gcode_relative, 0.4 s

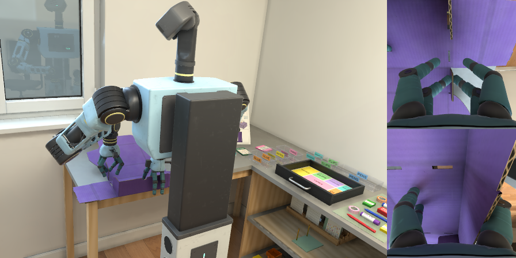R 335 -48 796, 2 14 -99, -100 4 -1, 112, tips 19 -66 131, 19 65 131, -19 66 131, -19 -66 131. L 441 115 845, 0 0 -100, 5 100 0, 40, tips 18 28 131, 19 -28 131, -19 -5 128, -19 9 129. Base. Camera -884 557 1542, 79 -52 -32, -52 -85 9

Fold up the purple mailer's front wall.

T1 G91 G1 X0.0 Y0.0 Z0.0 A0.0 B0.0 C0.0 S111.5
T2 G91 G1 X-32.9 Y1.8 Z-18.3 A0.0 B0.0 C0.0 S39.4
